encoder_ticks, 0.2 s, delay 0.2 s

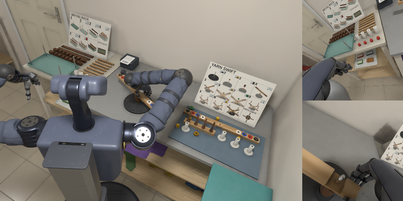R joints -62 146 55 112 72 -84 128, 539 -208 107, 4 2 -100, 64 -77 1, 31, tips 16 23 124, 21 68 126, 4 69 125, -12 68 122, -27 64 109. L joints 81 98 -51 132 90 -82 37, 380 372 242, 0 0 -100, -100 0 0, 96, tips 15 12 123, 21 -106 124, 4 -106 125, -13 -107 122, -28 -104 102. Torso joints 620. Base. Camera -444 -218 1009, 72 -4 -69, 1 -100 7
1341,3707,2678,3323,2865,1087,3500,31,16,23,124,21,68,126,4,69,125,-12,68,122,-27,64,109,2974,3161,1472,3555,3073,1117,2465,96,15,12,123,21,-106,124,4,-106,125,-13,-107,122,-28,-104,102,620,0,0,2048

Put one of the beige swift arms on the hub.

1342,3705,2678,3325,2864,1088,3501,41,16,16,124,21,75,126,4,75,125,-12,76,122,-27,73,109,2974,3161,1472,3555,3073,1117,2465,96,15,12,123,21,-106,124,4,-106,125,-13,-107,122,-28,-104,102,620,0,0,2048
